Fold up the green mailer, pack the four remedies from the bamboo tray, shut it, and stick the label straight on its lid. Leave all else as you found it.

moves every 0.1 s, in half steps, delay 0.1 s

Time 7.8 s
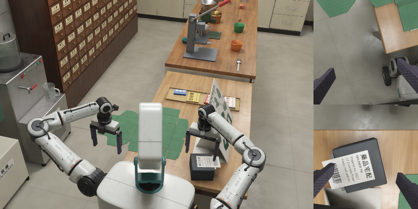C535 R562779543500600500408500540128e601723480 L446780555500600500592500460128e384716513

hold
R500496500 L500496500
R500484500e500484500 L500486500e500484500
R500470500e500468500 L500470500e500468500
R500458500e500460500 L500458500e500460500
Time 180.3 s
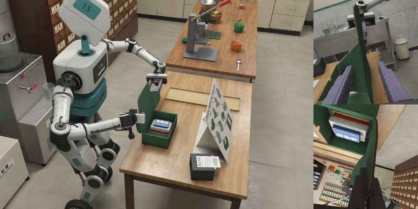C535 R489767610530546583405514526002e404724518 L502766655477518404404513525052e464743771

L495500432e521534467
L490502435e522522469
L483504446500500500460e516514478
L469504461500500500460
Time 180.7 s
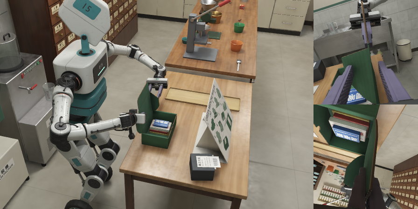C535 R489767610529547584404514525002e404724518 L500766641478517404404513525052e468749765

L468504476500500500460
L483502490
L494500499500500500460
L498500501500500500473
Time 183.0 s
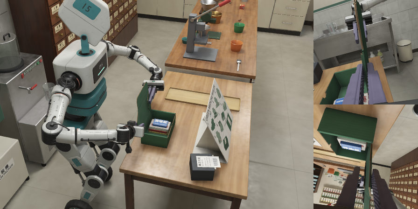C535 R490766585522546586403501524025e401723518 L497766638480517404403510522008e468749764

R588504508501502509500 L524500495508506534500
R574508527502502506500 L515502497507506527500
R557512537500502507475 L509502496507504522500
R541514542500502510500 L511504495505504524500
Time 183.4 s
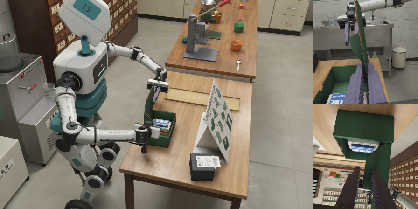C535 R504767588519546586403495524025e416726521 L502766637476517405403491523008e472749761

R523518535502500513500 L517506493508504531500
R508524521505500516500 L524510492508502539500
R504528509506502518500 L530514490510502545500e521518457
R506532501505502521500e526528518 L536518488512500551500e516528451
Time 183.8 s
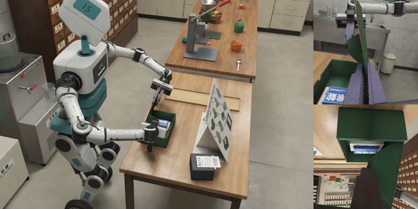C535 R509772594514546587404484524000e425728525 L506768636469517406409466524008e476750756

R509536496506500525500e533538525 L538524487513496555500e514530448
R511540495506498525500e541534532 L536530488514496557500e514526448
R509532496504498519500 L529524492510496545500e509520459
R503516498503500510500 L515514494507496522500
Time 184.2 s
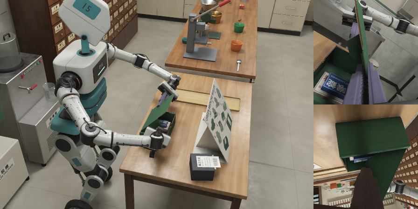C535 R512780593506544589409466523000e433735530 L513773634462512408430431519008e480755744

hold
R497498502
hold
R494494482 L506506498501496509500
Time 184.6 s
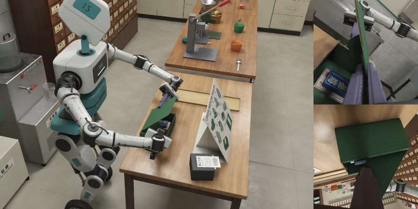C535 R512781593505544590410463523000e435736532 L514774634462512408434427518008e481756741

R487490445e487506492 L512514496504496519500e500516483
R490464435499500496500 L512516496507498520500e499518478
R500426463496500491500
R513400501492500486500
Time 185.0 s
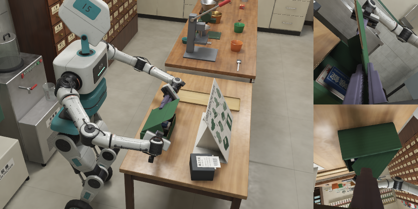C535 R511772582507545589409467524000e431733529 L516776633462511408442420515008e481758738

R517400527492500486500
R525420551493502488500
R535454578492502486500e520476507
R542478595492500486500
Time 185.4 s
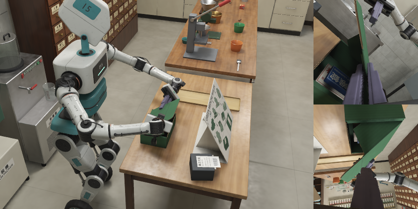C535 R516755594513550586406479527000e433726529 L516776633462511408442420514008e481758738

R546490600495502486500
R546494600495502486500
R543496600492502486500e545494534
R543506575e543492535
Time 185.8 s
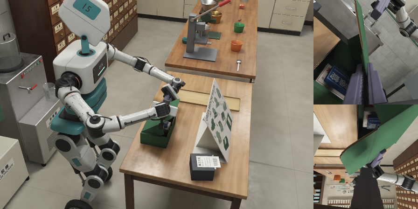C535 R526753616519553583404490528000e443725536 L516776633462511408442420514008e481758738

R540524528500502500500
R536546496504502512500
R532560489508500521500
R520566493506500525500
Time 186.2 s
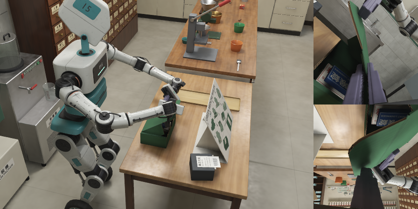C535 R533759619516552584405484528000e449727542 L516776633462511408442419514008e481758738

R505570496506502525500
R488568501506502525500 L497496500496502498500
R476564505504500526500 L499496498497502500500
R469556508503500525500e501520509 L503498498498500501500
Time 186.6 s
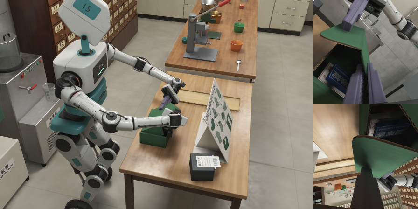C535 R534772619507548587410465526000e455733550 L516777633462511408444418513008e481758738

R463548510503500520500e491518494 L503498498500500503500
R467542509502500516500e491518494 L506500498499500506500
R479534505 L508506497501500512500
R490526503498498504500 L510510497505498516500
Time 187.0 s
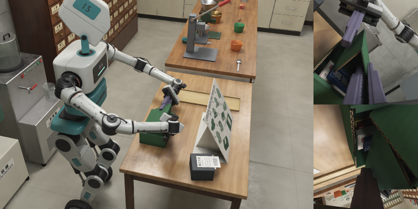C535 R528780620501546589416452526000e454738551 L516778633460510409449415513008e481759737

R496524501 L512512496504498519500
R502520499499498498500 L512514496504498519500
R508514497 L510514497506496518500e500510483
R509506499499498498500 L508512497505496514500e496512488
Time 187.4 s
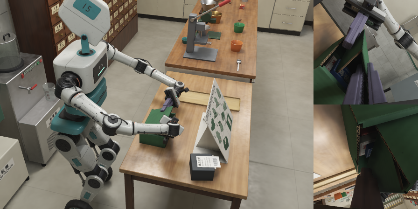C535 R529784620501546589416453526000e455739553 L518780633459508409463408509008e483759731

R503500500
L503508500502498503500
hold
hold
R518470487487496489500 L503506500
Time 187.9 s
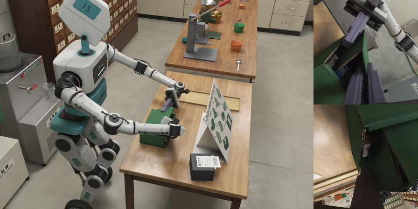C535 R530785620501547588415453526000e455739554 L518781632459507409465407508008e482760731

R532440476475494479500
R518418477469492475500
R491418481469492478500e481422454
R458446493471494481500e464440440
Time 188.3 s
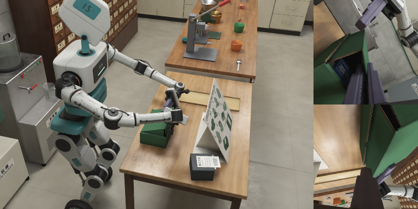C535 R533771616505563578408472528000e456729552 L518781632459507409465407508008e482760730

R430484506475494483500e447468435 L501504502501498502511
R431520508481494484500e451488447
R449550505483494487500
R470550502490496493500
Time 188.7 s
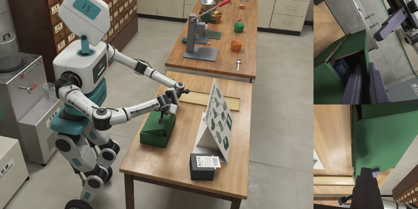C535 R519772617512576564404491528000e445721537 L519781632460507409466406508020e482760731

R488526501
L509498519500500500497
L522494551500500500490
L534492574
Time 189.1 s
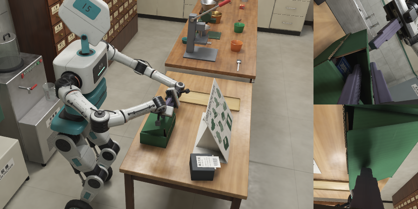C535 R518775617513576563404493528000e444722536 L521781638460508409466406507019e482759732

L536492580
R504514499 L525496558500502500507
R510524497 L512500526
R513534498 L501500502500500500500
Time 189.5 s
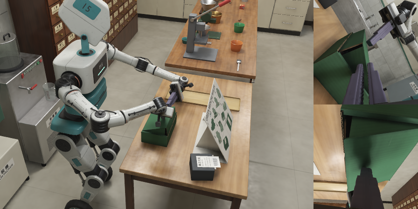C535 R519778616512576563404493528000e445723537 L526780650460507409466406508009e484756733

R512540496
R509538499 L500500500
R504530499
R502520499
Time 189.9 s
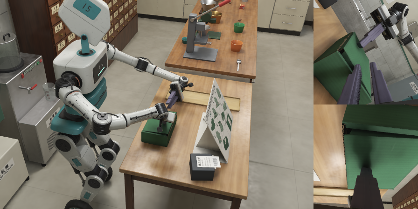C535 R521785616512576564404493527000e446727539 L526780650460508409466406507019e484757733

R502514499
hold
hold
hold
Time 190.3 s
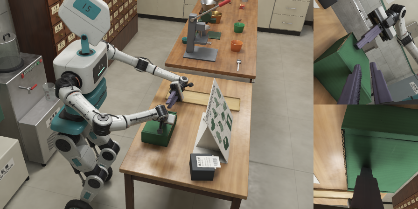C535 R521787616512576564404493527000e446728539 L526780650460508409466406507019e484757733

hold
hold
L503500498
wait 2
R500498500500500500510 L498502501503498500493
R496474495500500500508e498478494 L496498508514490502500
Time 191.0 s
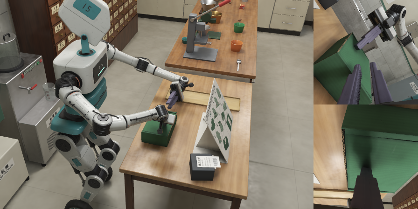C535 R521787616512576564404493528000e446728539 L527780650460508409466406507019e484756733

R492448489 L493494518525482504500
R488434487 L488492521530478503500e465472598
R474452482508510507500 L487492522535472504490
R445488469522534523500 L486490528544466505500
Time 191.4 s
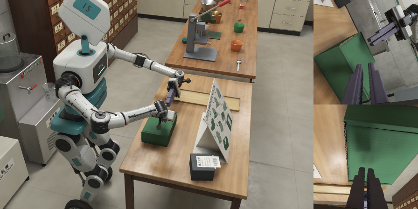C535 R519778614513576563404493528006e444723536 L525779652471522407468406488012e479754749

R434510467528542529500 L482488533552462507500
R460508480517524517500 L480486534555460507500
L480486537551460505500
L482486536541468505500
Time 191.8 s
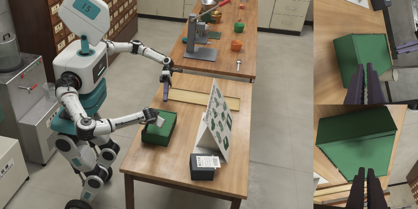C535 R508777608517568571415473546006e430725527 L521776660498560420484421441006e470734770

L484488529529478506503
L492496516515488504503
L498500504504496502503
L500500500500500500503
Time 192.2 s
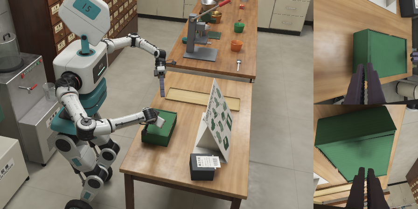C535 R509777608517568571415473546006e430725527 L518775666508573433496433426007e469729772

L500500500500502500500
hold
hold
hold
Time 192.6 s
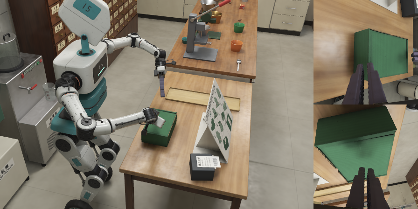C535 R509777608517568571415473546006e430725527 L518775666507573433495433426008e469729772

L499500498500500500503 B501500501
L499500498500500500503 B502500507
L500500500500500500503 B503500515
L501500502500500500503 B505500525
L501500502500500500497 B508500534
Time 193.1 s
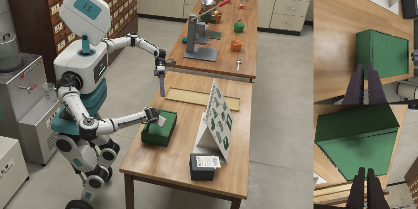C535 R511777611514568571414473543006e437725528 L519775669509574433497433426011e465729774

R501500502 L501500502 B509500542
B511501549
B512501557
R501500502 B513501563
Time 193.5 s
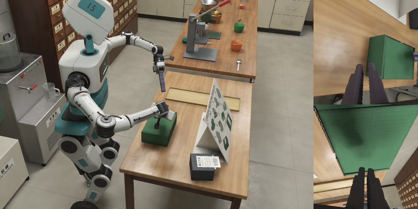C535 R521777627504568573409473531006e461725536 L520774686519574435508433426003e451729783

B514501568
R498500501 L498500501 B515501572
B516501575
B517501578
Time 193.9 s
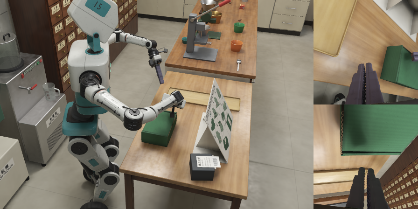C535 R530777655488568572404473510006e493725552 L517775711532574440523433430003e428729792

B517501579
B517501579
B516501578
B516501576
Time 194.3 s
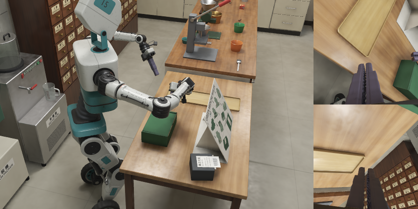C535 R534777687471568567405473486006e523725579 L508774739546574450540433438003e402729795

B515501573
B515501569
L500500500 B514501564
B512501558
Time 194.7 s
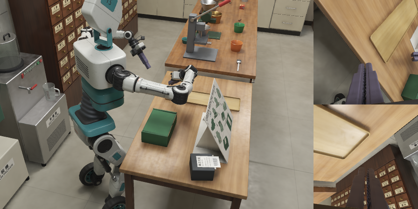C535 R530777716457569559410473466006e543725607 L493774761556573461553433448003e378729792

B511501551
B509500544
R502500499 L502500499 B507500536
B506500527
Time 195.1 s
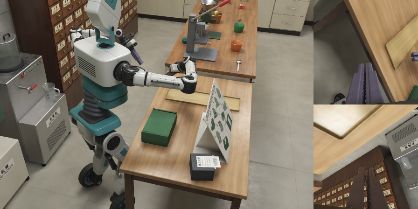C535 R525777734449569552416473454006e551725624 L482775773561573469559433456003e366729789

B504500518
R502500499501500502500 B502500509
L502500499 B498500505
R502500499 B491500508
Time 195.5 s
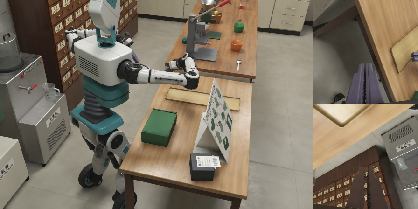C535 R522777741446568549419473448006e554725633 L477775777562573473562433460003e360729786

B482500517
B473499527
B465499536
R497498500 L497498500 B458499543
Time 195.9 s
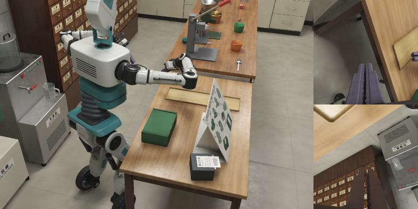C535 R511777740443568546422473443006e549725634 L464775774564574477565433464003e343729772

B451498549
B445497555
B440496560
R500500500 B437496564
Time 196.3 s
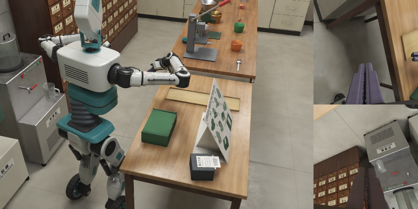C535 R484777735436568536432473431006e538725637 L431775761567574488569433474003e312729738

B434496566
B433496568
L499500498 B432496568
B433496567
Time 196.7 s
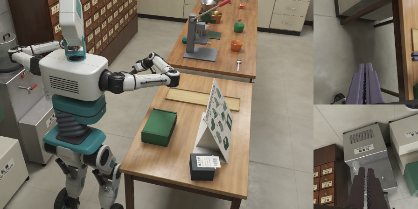C535 R450777722430568522448473419006e523725637 L394775736568573502573433489003e281729689

B435496565
B439496563
B443496559
B448497553
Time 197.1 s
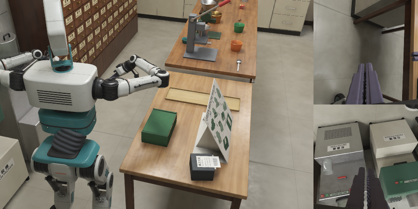C535 R421777703427568508465473410006e510725635 L363775705566573515574433504003e262729638

B453498546
L501500502 B460499539
L502500503 B469499532
B477500524
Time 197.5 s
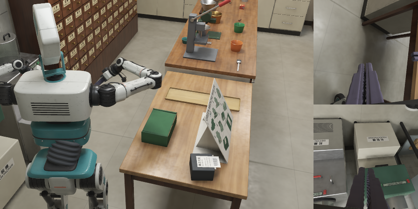C535 R404777686427568498478473406006e502725632 L346774681563573524573433514003e256729604

R502502503 L502502503 B485500515
R503500500
B495500495
B487500483
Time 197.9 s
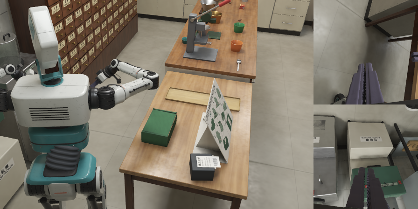C535 R400777682427568495481473406006e501725629 L342774674562573527572433517003e255729597

B475501470
R504496495 L504496495 B465501459
B456502448
L503500500 B450503440
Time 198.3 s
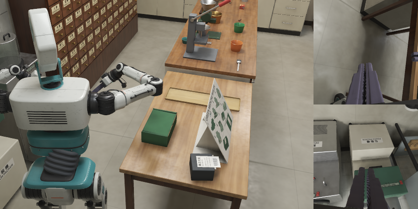C535 R411777671427568501473473407006e506725611 L352775668564574521573433511003e259729598

R500500497 B445503433
B442504429
R500500500500502500500 B440504427
B440504427
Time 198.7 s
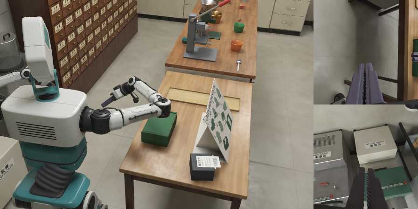C535 R435777635429568518453473416006e514725547 L378775646567574505574433494003e272729599

B443504429
B447504435
B453503442
B460502451
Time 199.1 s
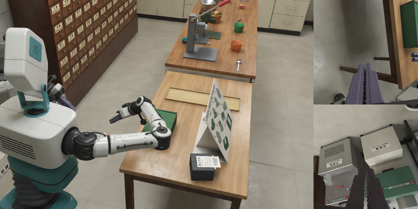C535 R448777598435568533435473429006e508725497 L395775621567574491571433478003e281729598

B469501461
R500502503 B479500473
L500502503 B489500486
R498502504500498500500 L498502504
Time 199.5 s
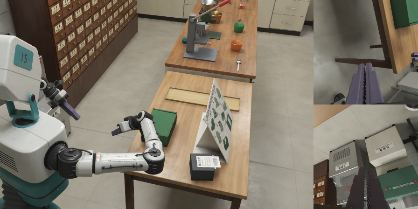C535 R452777578439568540428473436006e502725476 L402774607566574484568433470003e285729597

hold
L498500501
hold
hold
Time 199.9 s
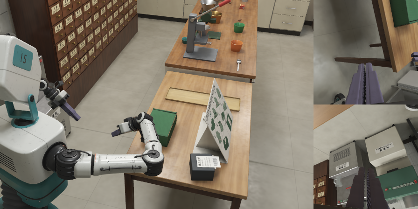C535 R452777579438568540429473435006e502726477 L401775607566574484568433471003e285729597

hold
hold
B504500495
B516500481
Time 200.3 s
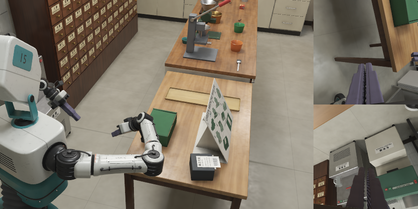C535 R452777579438568540428473435006e502726477 L401774607566574484568433470003e285729597

B531499464
L507504502 B540498453
B539498454
R500500497 B529499466
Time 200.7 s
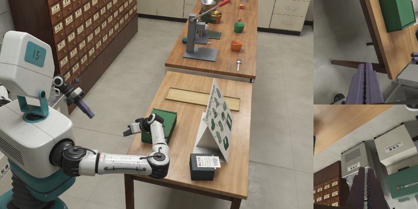C535 R473777580444568548421473445006e509725472 L427775615563574475564433462003e310729619

B513500484
R494496499 L494496499
B498500500
B501500498
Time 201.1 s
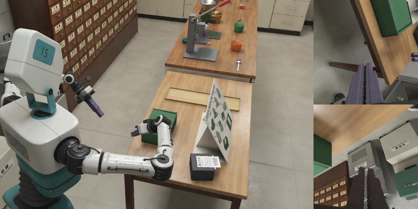C535 R477777579446568549419473448006e510725471 L432774616562574474562433460003e315729624

B503500496
R503502500 L501502502 B504500495
B505500494
R500500500 B506500494
